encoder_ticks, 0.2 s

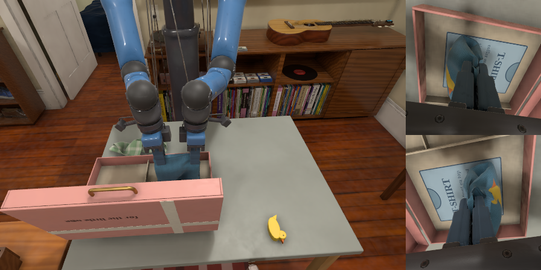R joints -15 24 90 3 -109 -74, 565 -71 131, 7 7 -100, -100 0 -7, 7. L joints -20 25 87 2 -106 -69, 561 31 120, 7 -7 -99, 100 0 7, 8. Torso joints 691. Base. Camera 1044 35 662, -74 4 -68, 7 100 -2
1873,2321,3070,2081,808,1212,7,1821,2330,3034,2076,840,1258,8,691,0,0,2048

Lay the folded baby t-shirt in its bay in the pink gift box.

1879,2344,3024,2083,820,1206,6,1825,2350,2994,2078,853,1253,5,691,0,0,2048
